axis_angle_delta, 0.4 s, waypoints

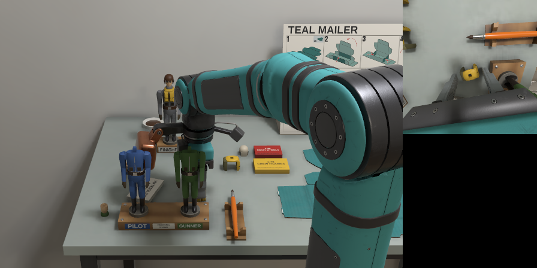R 524 -149 35, 0 0 -100, -86 50 0, 57. Base. Camera -282 534 718, 67 -58 -46, -65 -76 0

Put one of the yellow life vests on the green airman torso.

position: 0.0 0.0 -1.0
base: 0.0 0.0 0.0
